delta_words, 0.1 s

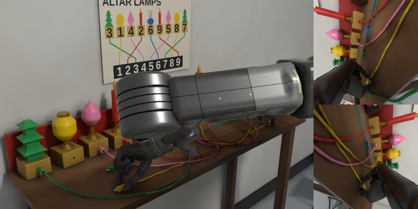R 455 454 1213, 49 76 42, -65 0 76, 9, tips 15 30 124, 15 64 125, 7 44 74, -10 40 66, -22 39 59. L -94 453 744, -50 76 -41, 63 1 -77, 9, tips 15 -30 124, 15 -64 125, 6 -43 74, -10 -40 66, -22 -39 59. Base. Camera 469, 0 30 95, 100 1 0

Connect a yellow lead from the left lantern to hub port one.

R down 2 near 1 tipaway 0 close 1t500500500i499499500m500500499r500500499l501499500 L down 2 tipaway 0 close 1t500500500i499500500m500500500r500500500l500501500 B500500500
